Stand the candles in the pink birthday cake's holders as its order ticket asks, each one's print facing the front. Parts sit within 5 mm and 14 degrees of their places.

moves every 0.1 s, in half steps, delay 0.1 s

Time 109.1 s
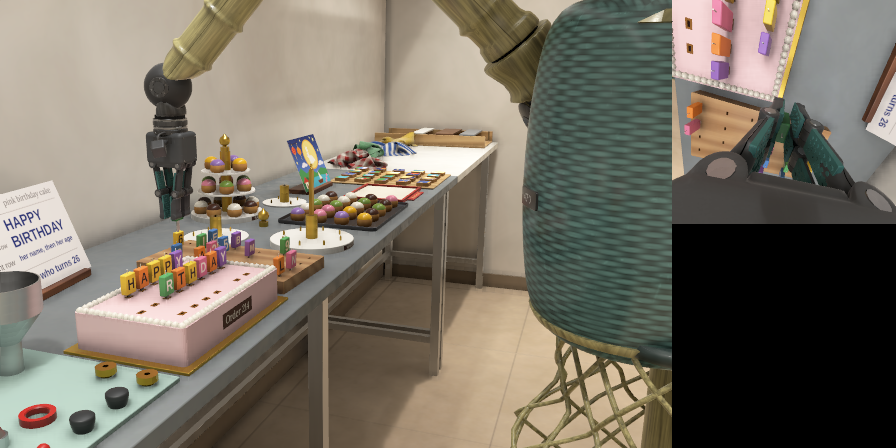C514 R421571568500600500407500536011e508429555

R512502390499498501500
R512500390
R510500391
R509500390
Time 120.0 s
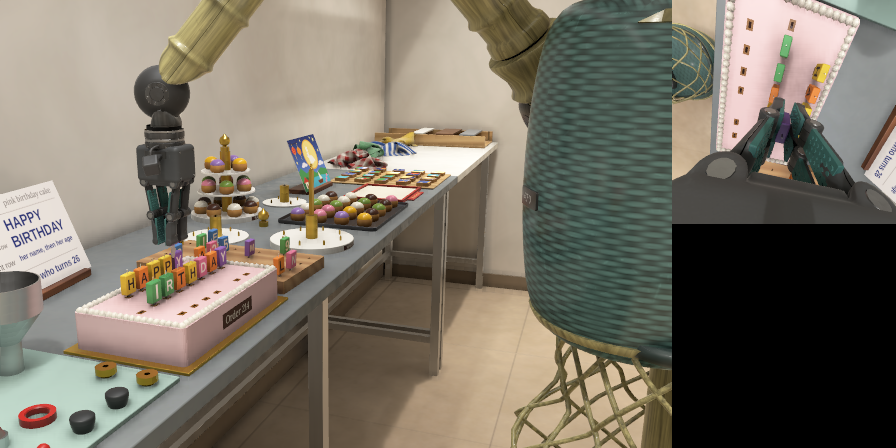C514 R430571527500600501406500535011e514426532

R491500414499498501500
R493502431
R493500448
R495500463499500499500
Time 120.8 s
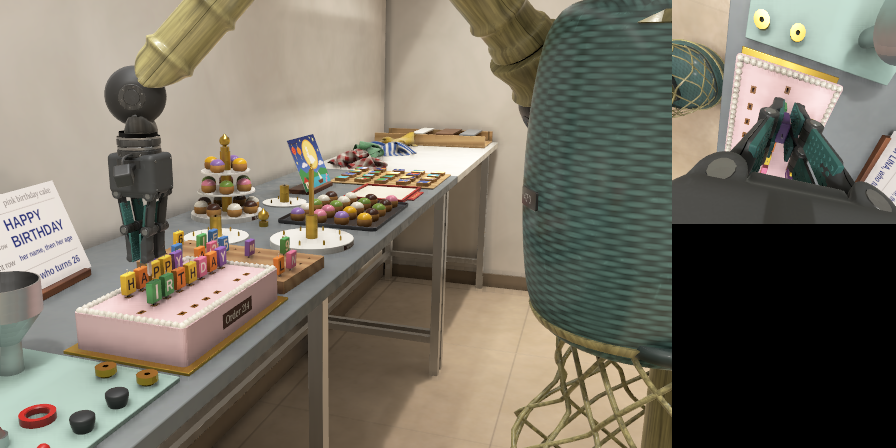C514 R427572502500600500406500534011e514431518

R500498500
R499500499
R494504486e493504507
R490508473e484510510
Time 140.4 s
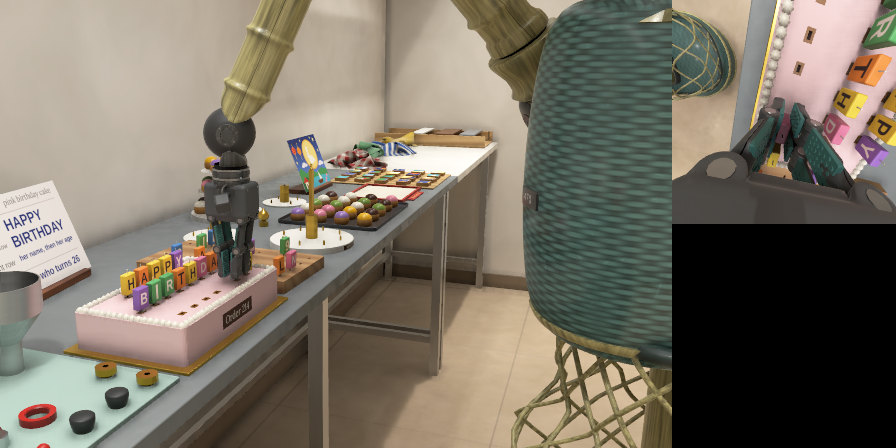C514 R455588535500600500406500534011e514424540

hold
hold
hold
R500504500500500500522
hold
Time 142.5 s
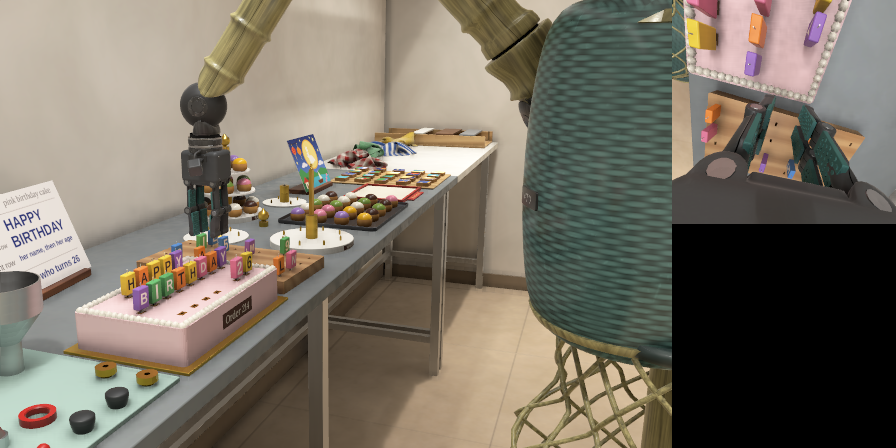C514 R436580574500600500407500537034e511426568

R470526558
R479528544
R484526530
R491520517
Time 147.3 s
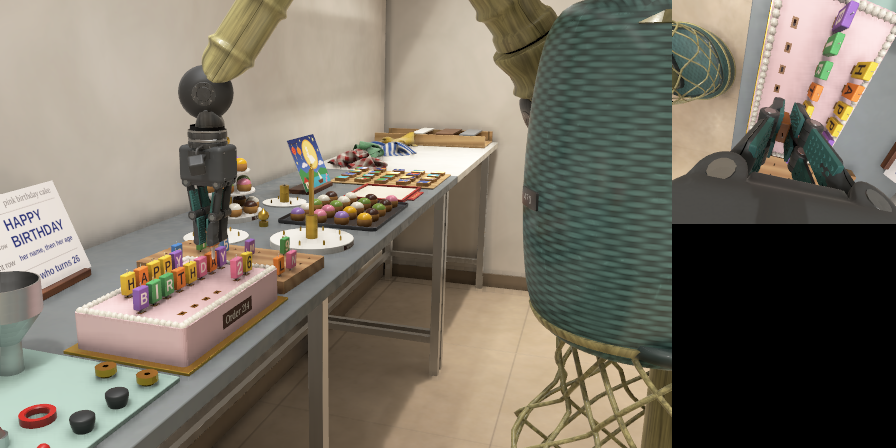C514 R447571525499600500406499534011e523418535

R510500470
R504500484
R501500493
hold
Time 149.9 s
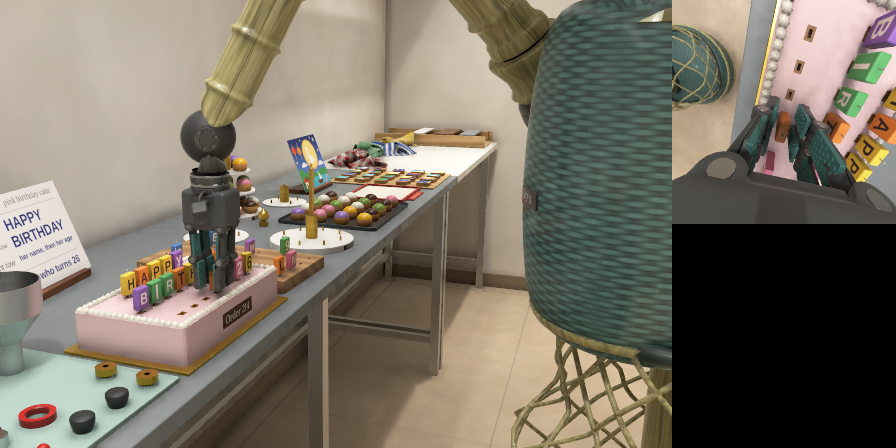C514 R449588519500600500406500534033e513427529

R501498499
R501486499
R503470503e518482510
R508452520500502500500e531468523
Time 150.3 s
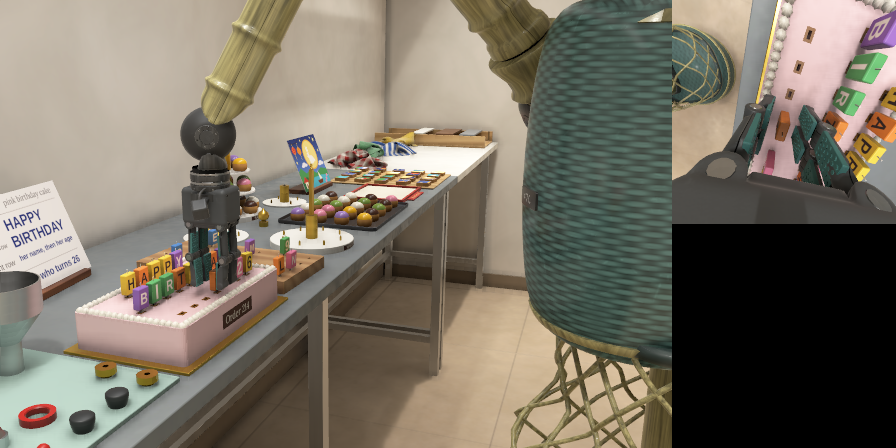C514 R449586519500600500406500534035e514427529

R518444541e539458534
R529460569500502500500e532462550
R536486591e518472561
R541502601500502500500e511480568
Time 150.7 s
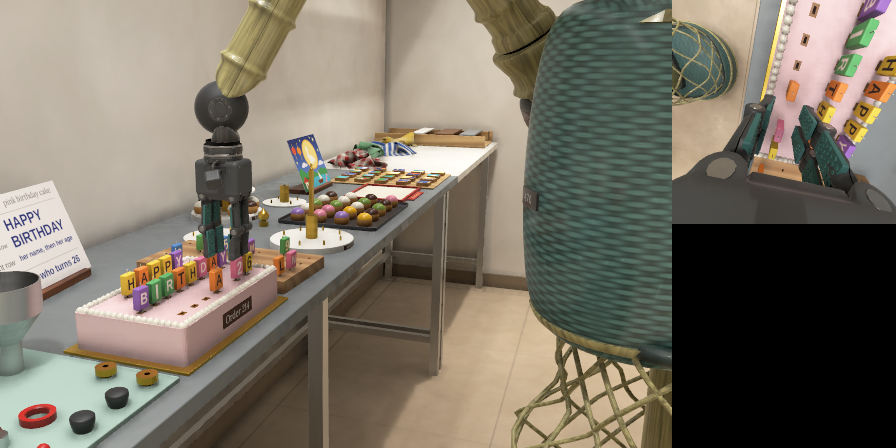C514 R453577528500600500406500535035e521419536

R540506603500502500500
R542504602
R542502602501502499500
R542506602501504499500
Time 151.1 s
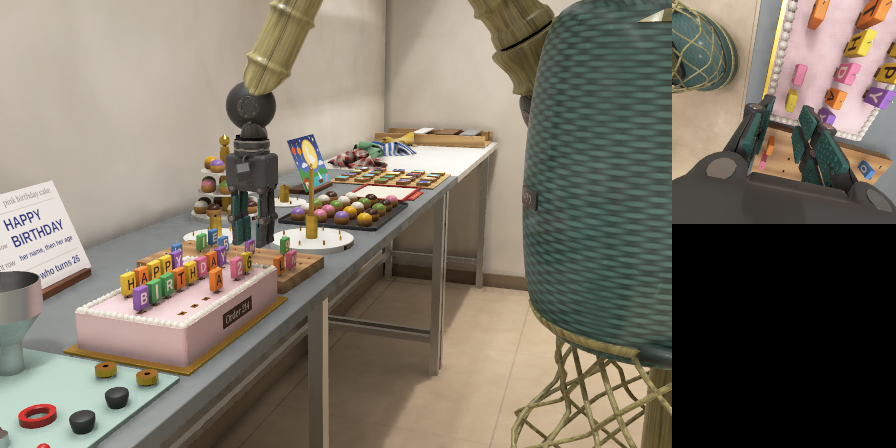C514 R463578553499600499407500536035e524415552

R542510599e511496568
R538516592e507502567
R534522582e498508558
R525528562
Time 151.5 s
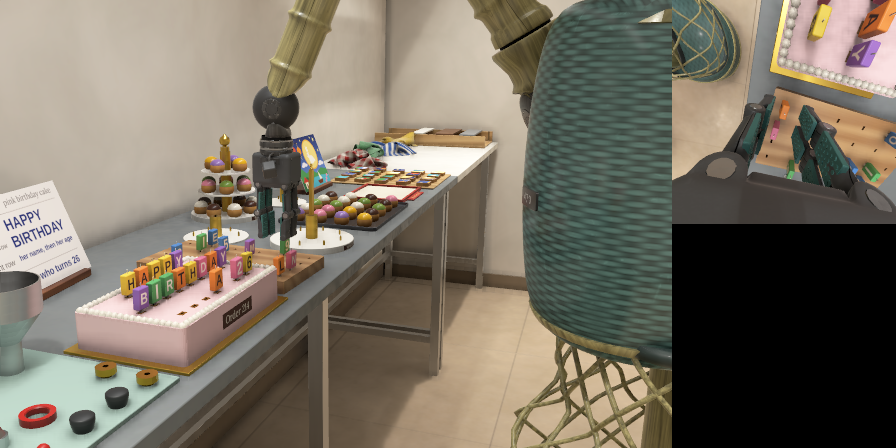C514 R471581574500600499407500538035e526414567

R518532544
R511528528
R506518514
R503510506
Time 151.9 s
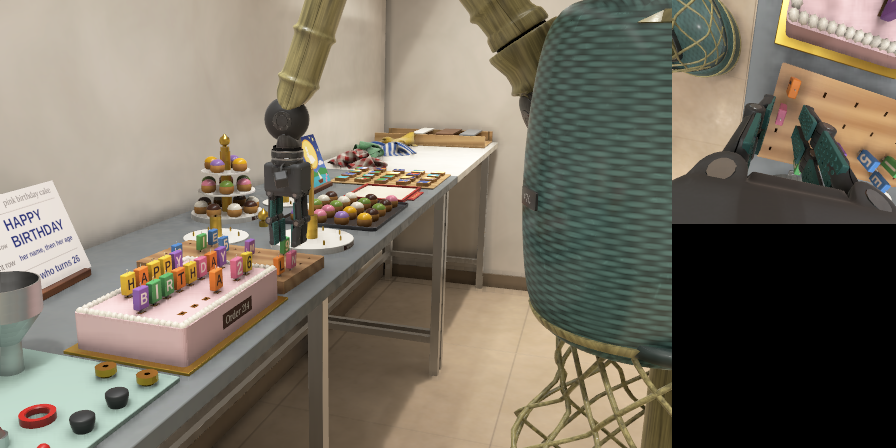C514 R475586582500600500407500538035e523417575

hold
hold
hold
R500514500
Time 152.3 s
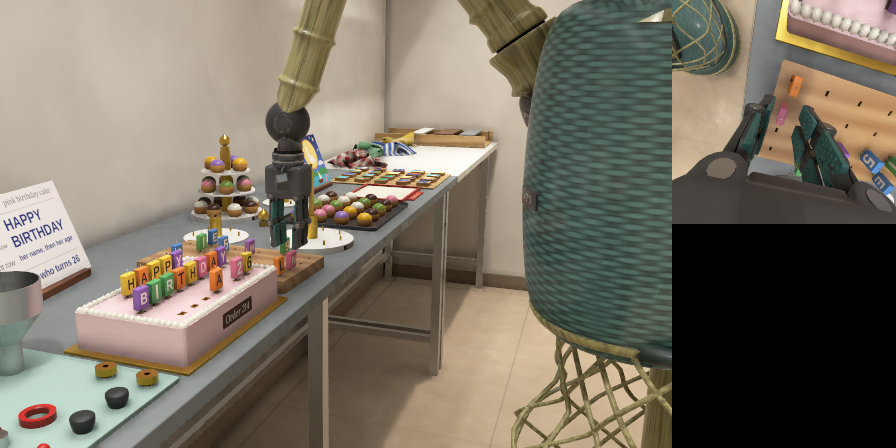C514 R475588583500600500407500538035e522418576

R500530500
R499540499
R499540499
R500530500
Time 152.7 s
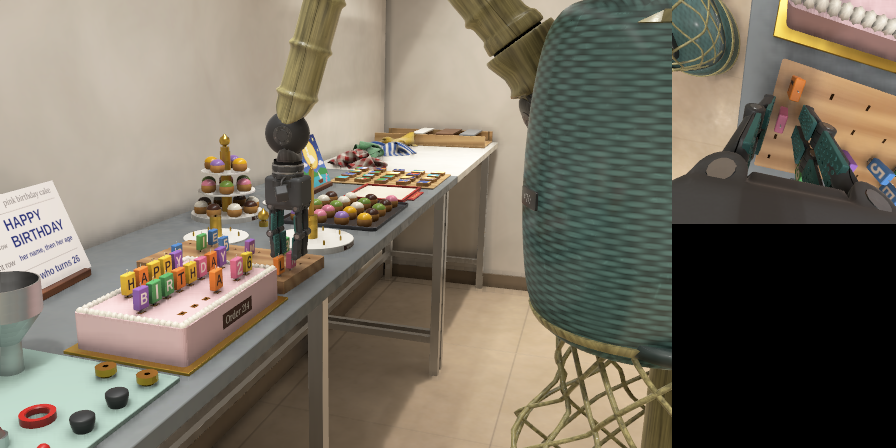C514 R475593583500600500407500538035e518422576

R501518499
R501508499
hold
hold
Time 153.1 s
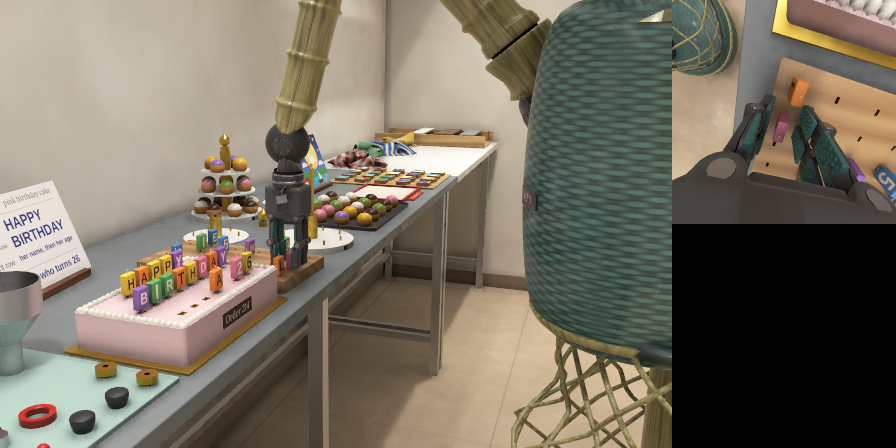C514 R475598583500600500407500538035e514425577

R501500499500500500466
hold
hold
hold
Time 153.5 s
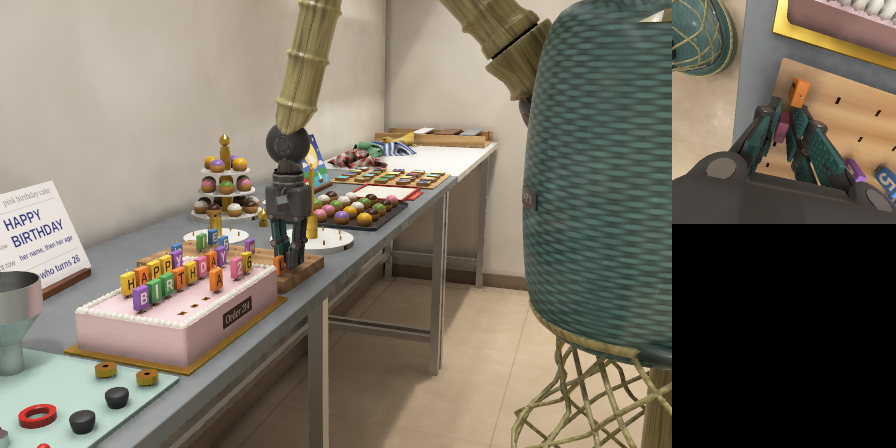C514 R475598583500600500407500538018e514425577

R500500500
hold
R500496500
R500484500
R501466499
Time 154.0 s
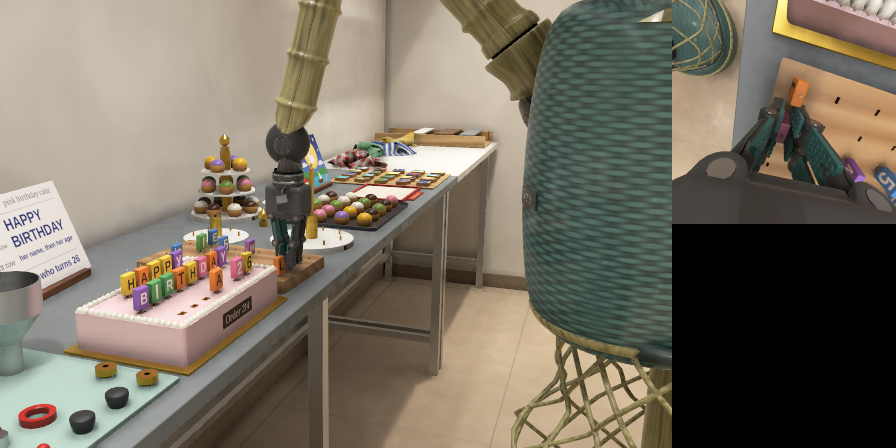C514 R475597583500600500407500538011e514425577

R500438497
R499416493e567446490
R492404477500498500500
R485410459
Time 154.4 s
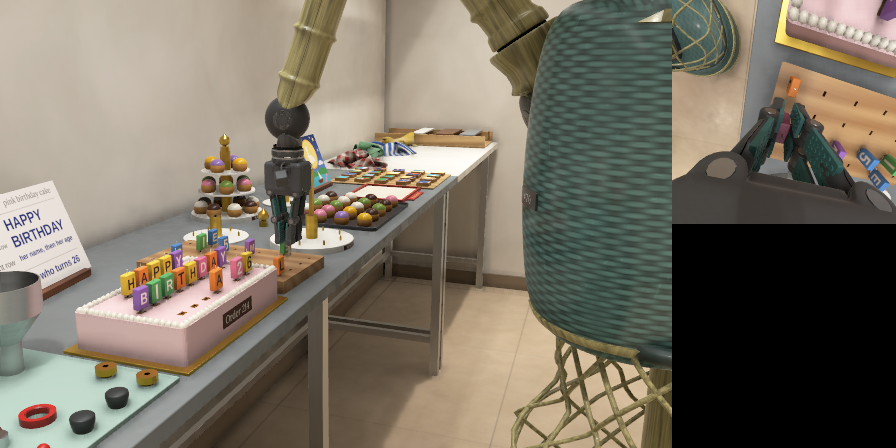C514 R475586582500600500407500538011e524417575

R473434433
R465460411
R461482401500498500500e492500438
R461496401e483508443
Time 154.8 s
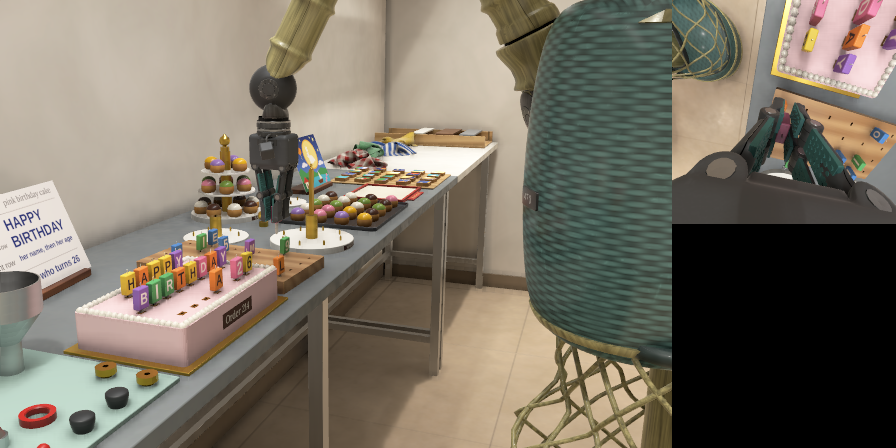C514 R469571566500600501407500537011e533410563

R461502401e481514441
R459502399e479516439
R460500397499498499500e481518438
R458500398e482518439
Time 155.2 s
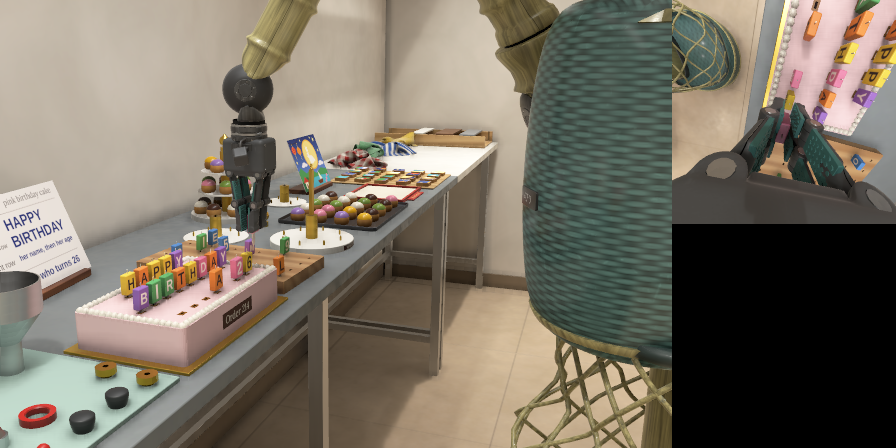C514 R460571545500600500407500536011e529412549

R459502402499498501500e483520441
R461502406e486520443
R466500415e488520450
R471500425e489518458
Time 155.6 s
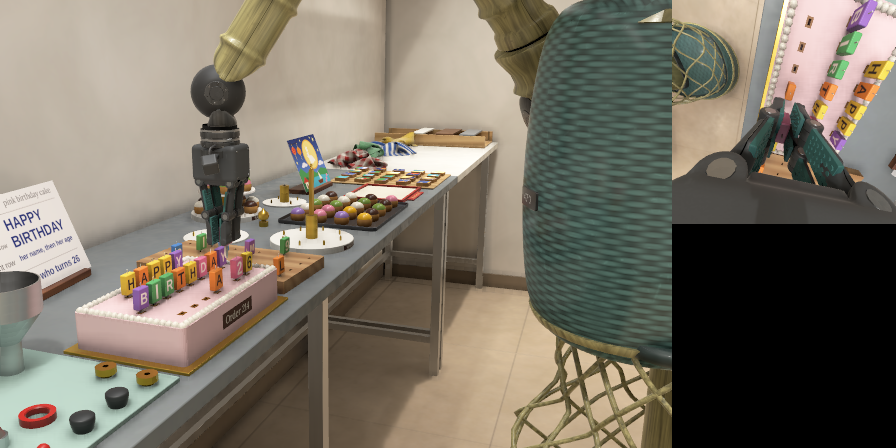C514 R452571524500600500406500535011e525416535

R478500440500498500500e490514467
R482500453e493512476
R486500469e494508483
R492500480e497506489
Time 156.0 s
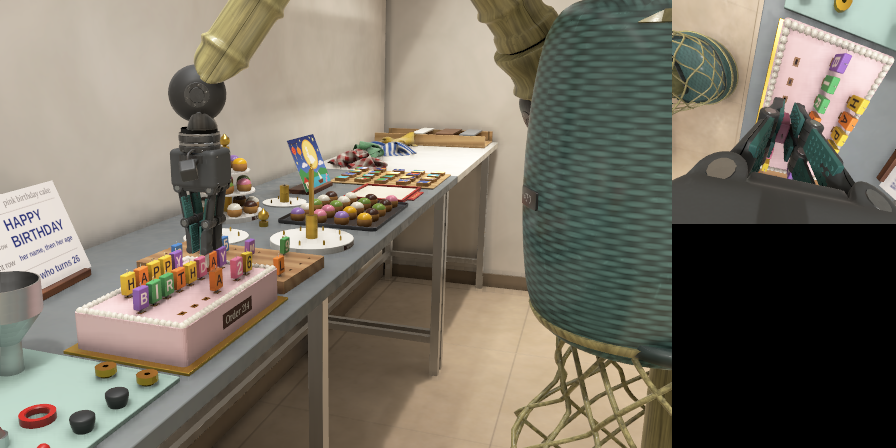C514 R447571513500600501406500534011e523420527

R496500490
hold
hold
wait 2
R501518499
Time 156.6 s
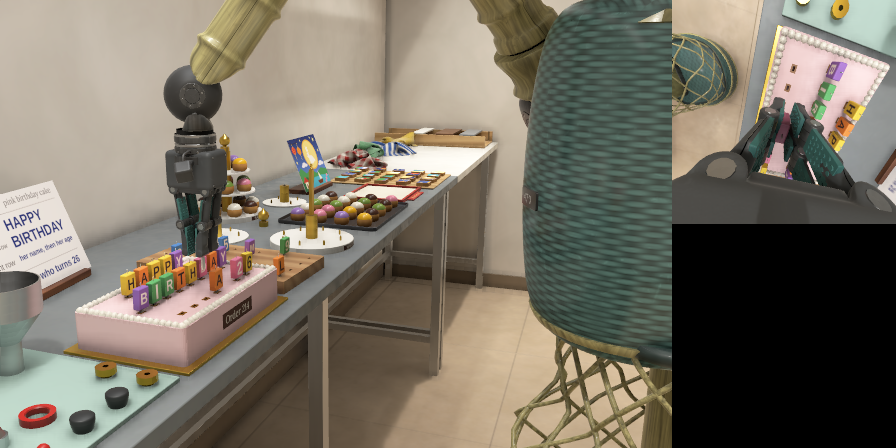C514 R446571510500600500406500534011e523420525

R501538499
R500546500
R499540501499500501500
R501532501
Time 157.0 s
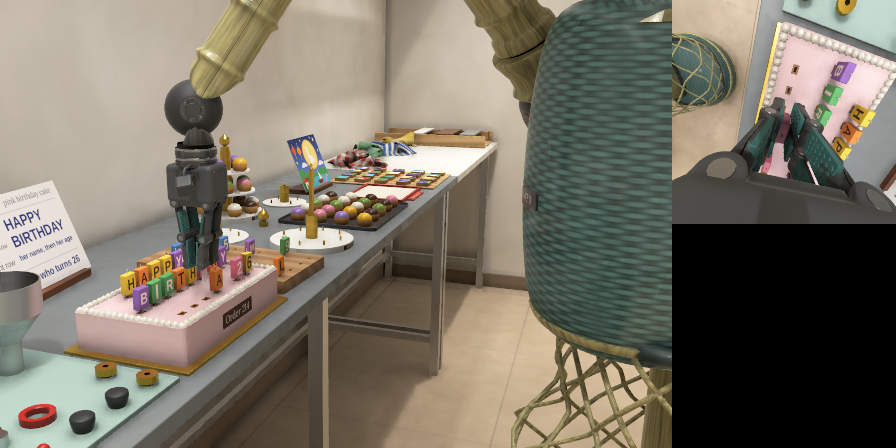C514 R446576510500600500406500534011e519424524

R503526503
R501526504
R500526503
R499524501
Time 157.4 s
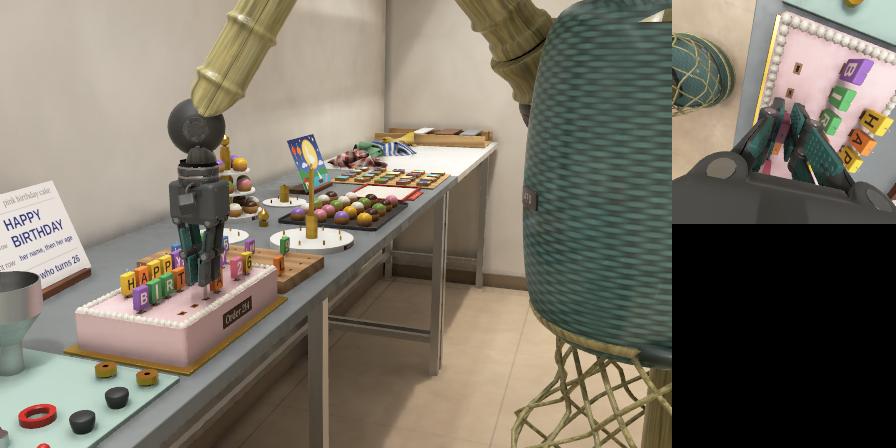C514 R446584510500600500406500534011e515427524

R500520500
R500512500
hold
hold
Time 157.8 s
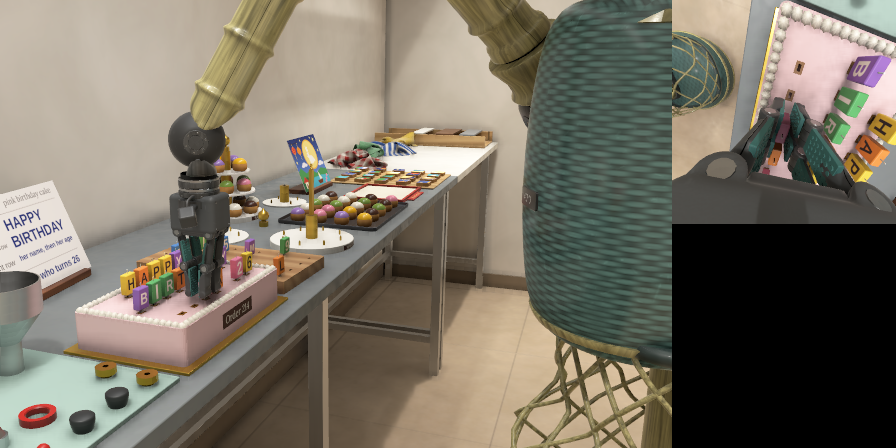C514 R446588511500600500406500534011e513430524

hold
R500500500500500500523
hold
hold
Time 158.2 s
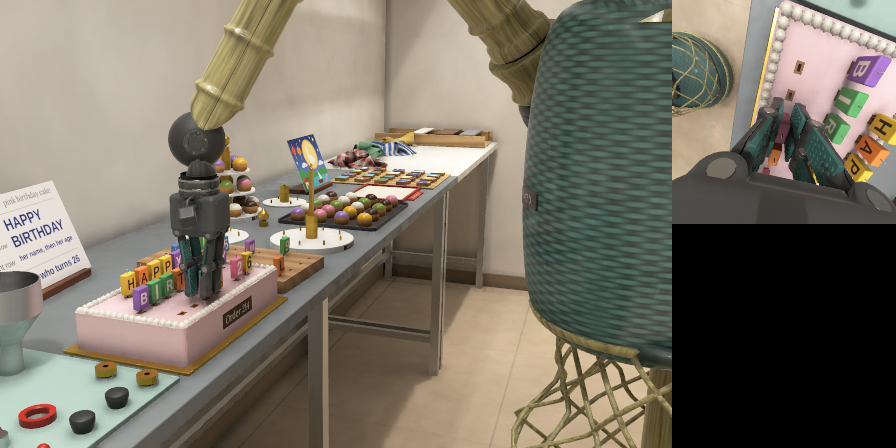C514 R446588511500600500406500534014e513430524

hold
R501496499
R501484499
R500468503
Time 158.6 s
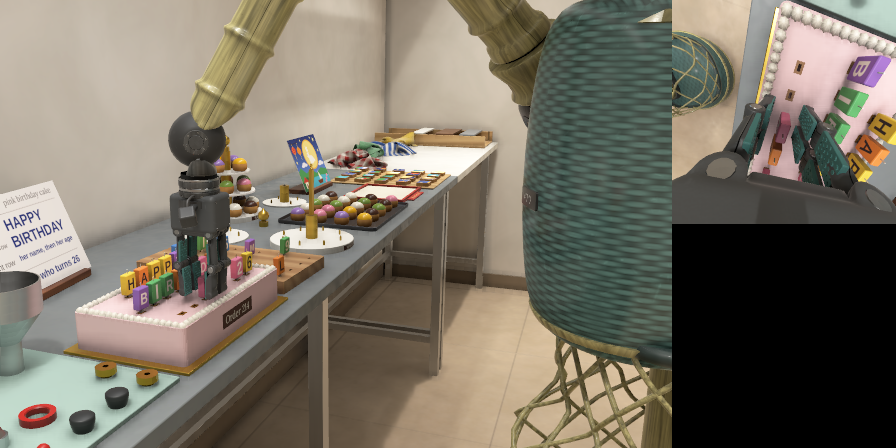C514 R446588511500600500406500534035e513429524

R496450521
R491442545e522468540
R483460576500502500500e508476559
R478486600e488492571
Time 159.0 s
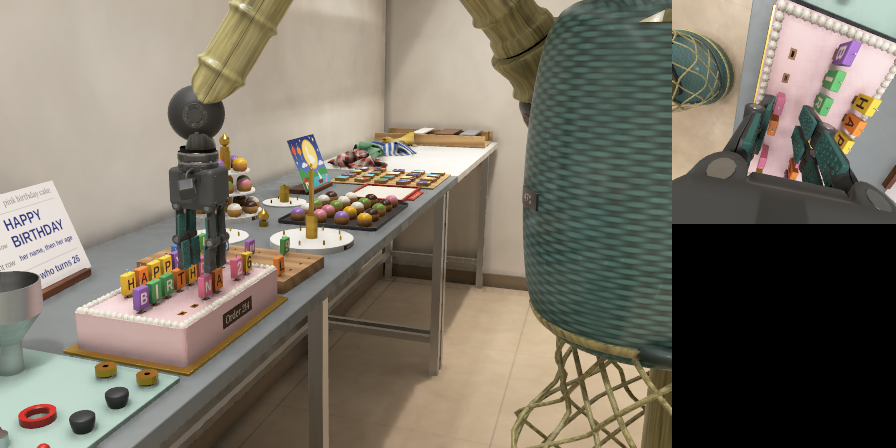C514 R445579515499600500406500534035e518424528

R473502612e480502573
R473502612500502500500e480506573
R477502610e481508572
R477502610e483510571
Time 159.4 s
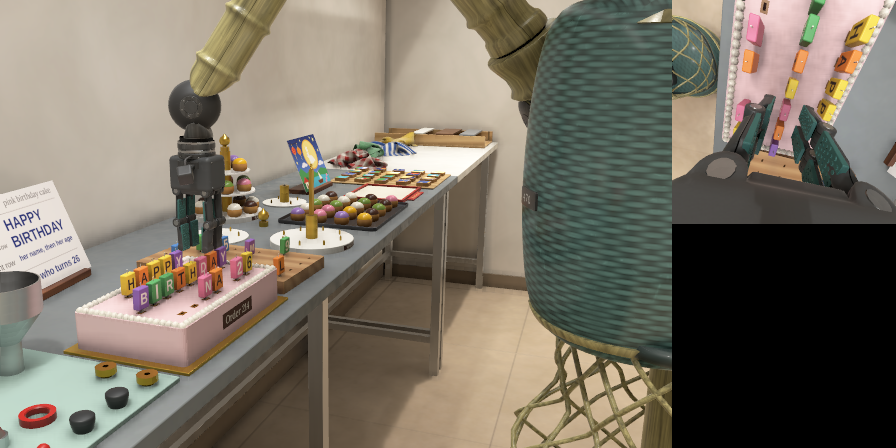C514 R440577538500600499406500535035e515423544

R475504612501502499500e484512569
R474504610e486514568
R474502610501502501500e488514568
R475502609e488516568
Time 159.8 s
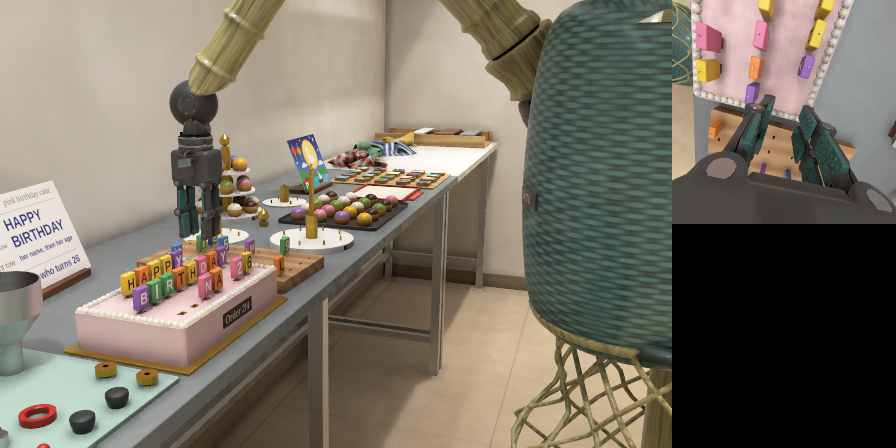C514 R434578565500600499407500536035e511426560

R477502610e488518568
R474504610501502499500e490522566
R474504610e491526568
R474506610
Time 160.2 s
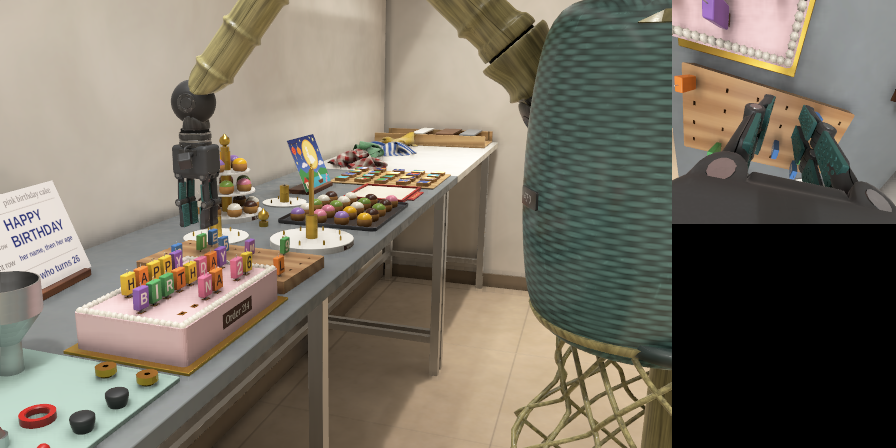C514 R428579589500600499407501538035e509430576

R475512600
R480520590
R484528569
R488530551501500501500
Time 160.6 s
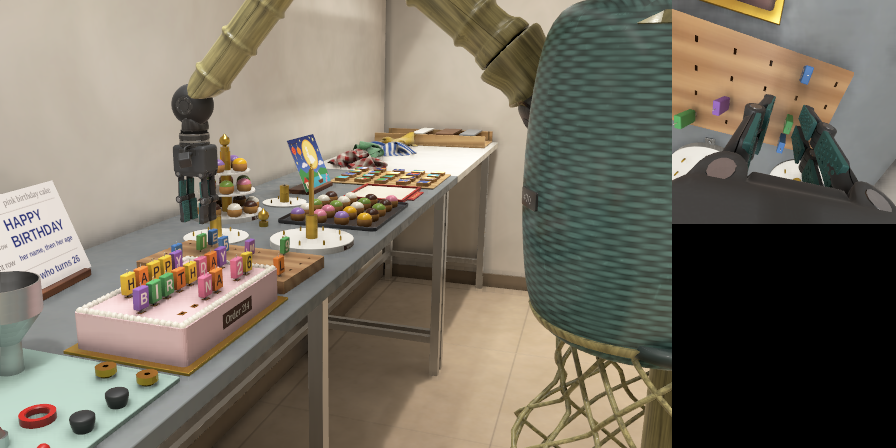C514 R423582611500600499407501538035e507437589

R491526531
R496518516
R497508506
hold
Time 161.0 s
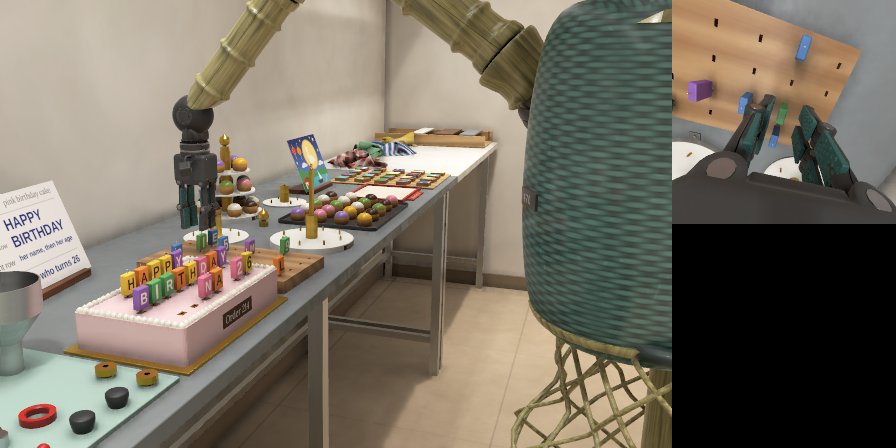C514 R422587617500600500407500538035e504442594

R501500499
hold
R501502499
R501514499
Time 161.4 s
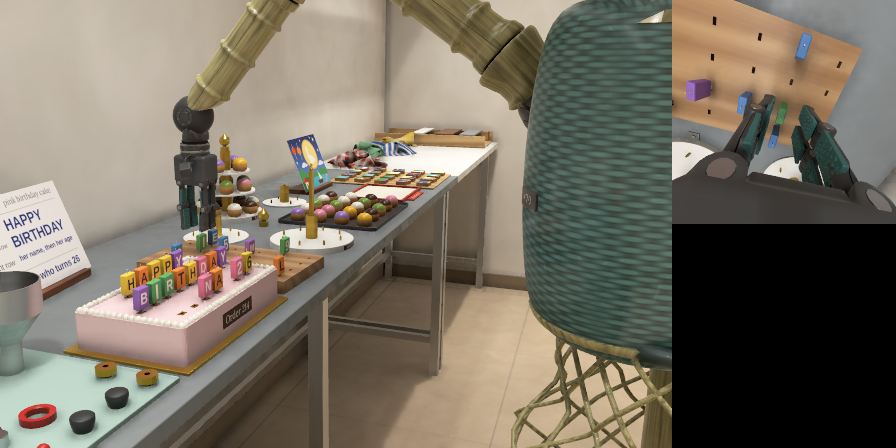C514 R422588617500600500407500538035e504443594

R501528499e490516510
R500538500
R500540500
R499532499
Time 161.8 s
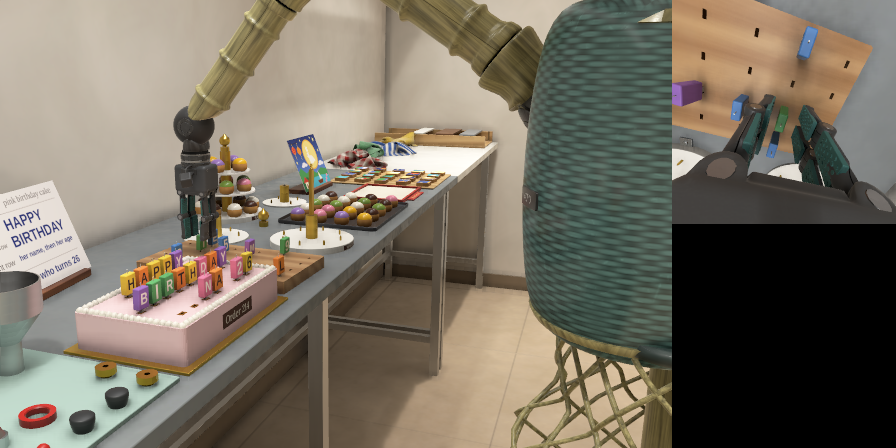C514 R422593617500600500407500538035e502446596

R500520497
hold
hold
R501500499500500500466
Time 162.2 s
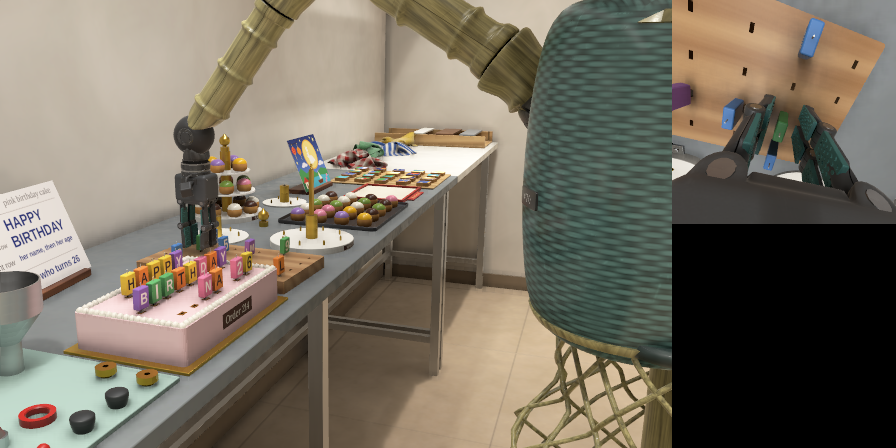C514 R422598617500600500407500538035e499449596

hold
hold
hold
R500496500
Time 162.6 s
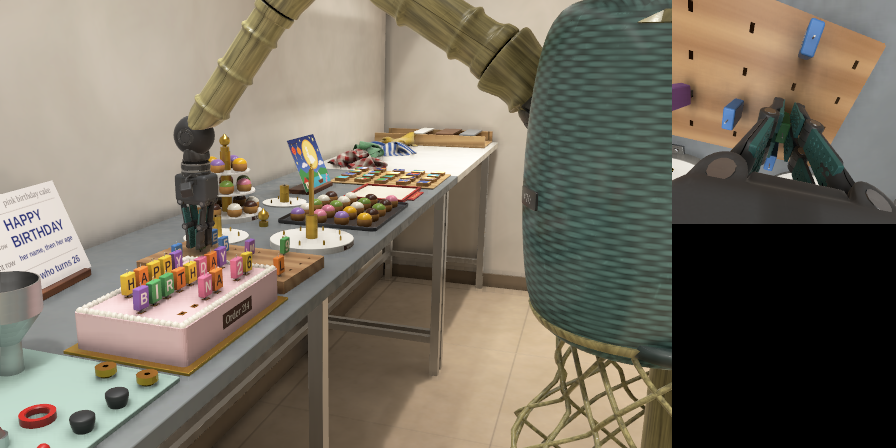C514 R422598617500600500407500538011e499449596

R500482500
R501464499
R503434497
R503412492e538448490
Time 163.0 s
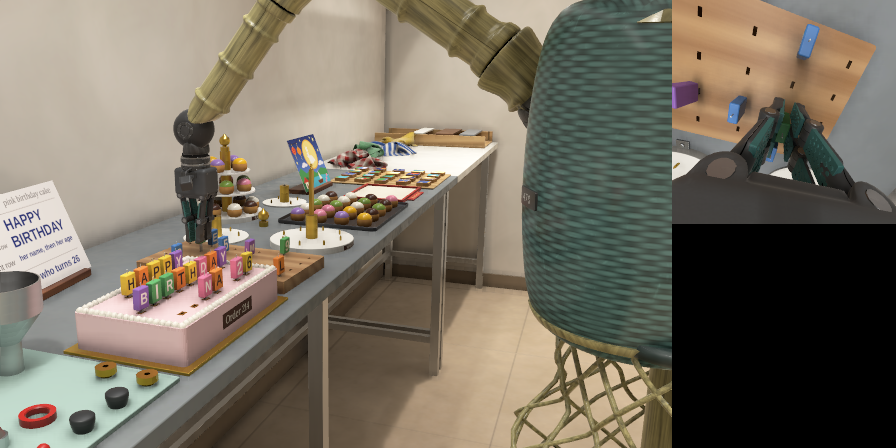C514 R422593617500600500407500538011e501447595

R507402473e543440480
R512410452500498500500
R515434424
R516460402
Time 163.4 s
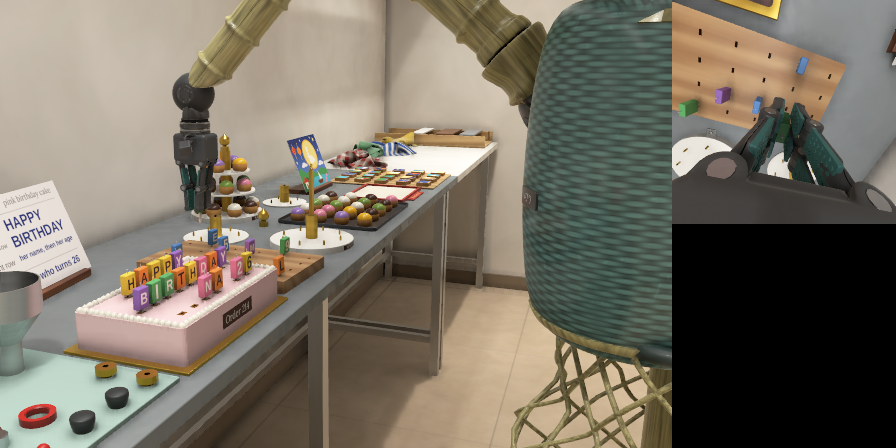C514 R424574610499600500407499537011e509434591

R519484394
R519496391e507478439
R522502391499498499500e506482441
R520500393e506482438
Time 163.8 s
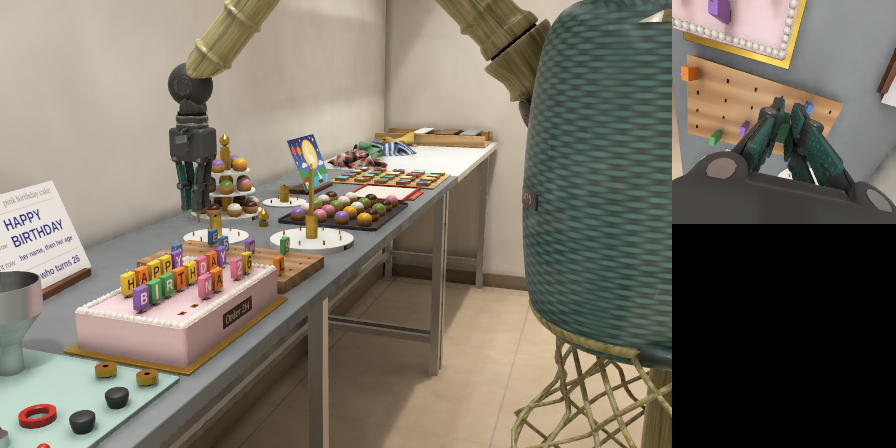C514 R428571587500600500407499537011e512427576

R520498390e509484435
R522500388e509486435
R522500391500498500500e510490434
R519500391e510490434
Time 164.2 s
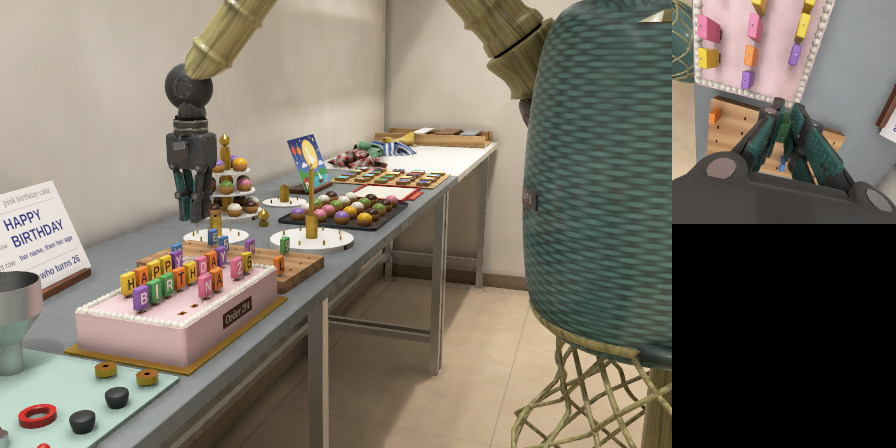C514 R432571566500600500407500536011e514423562

R519500391e510492434
R519500391e512494432
R520500390e513496434
R520500393
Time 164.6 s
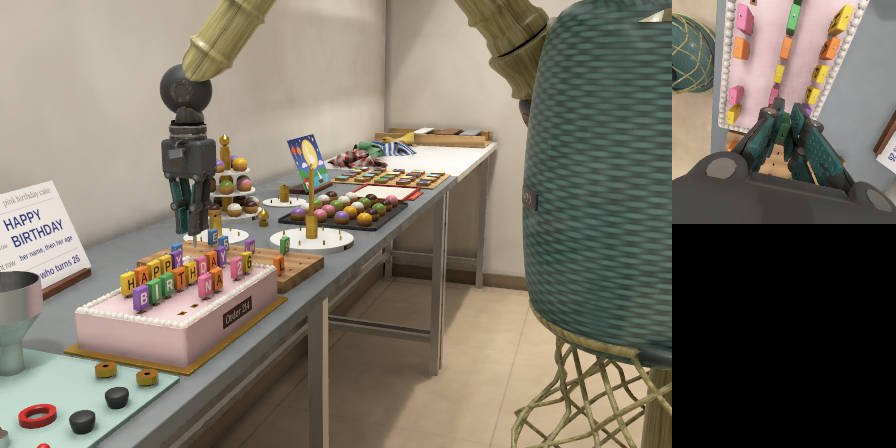C514 R436571543500600500406500535011e516422546

R519500394500498500500
R519500397
R519500405
R516500419
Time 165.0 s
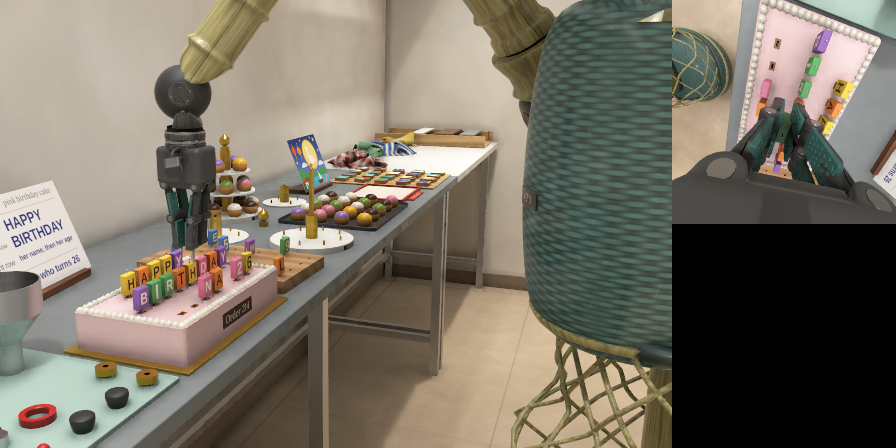C514 R440571517500600501406499534011e519422530

R512500435497500500500e507502473
R510500448497498500500e506502483
R506500466e506502486
R504500476e503502489
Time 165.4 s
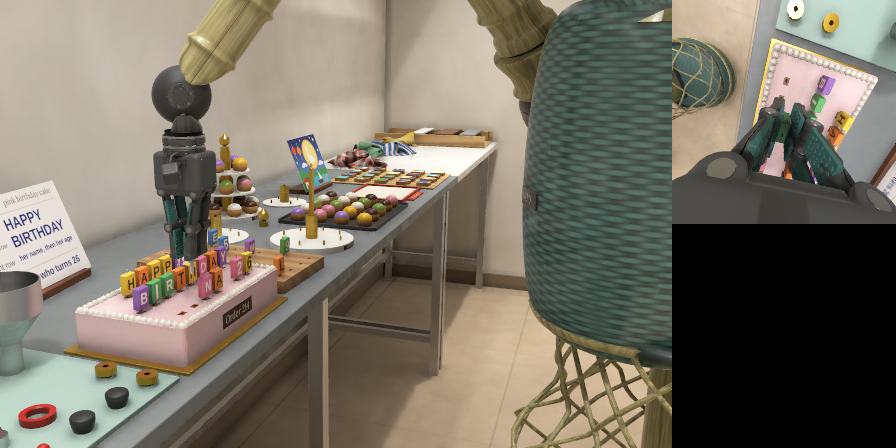C514 R443571505500600500406500534011e522422522

Re501500496
hold
hold
R500498500
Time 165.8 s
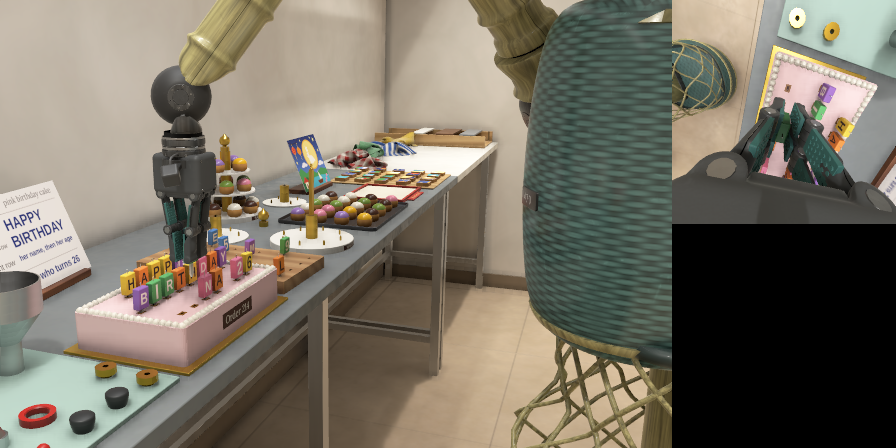C514 R443571502500600500406500534011e522423520

R500502500
R500518500
R500534500
R499542499
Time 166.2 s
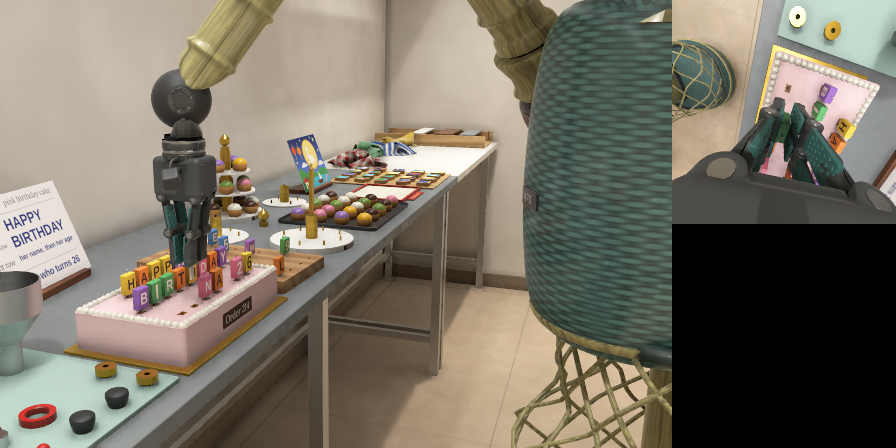C514 R443573502500600500406500534011e521423520

R499540499
R501534501
R503528506
R501524504
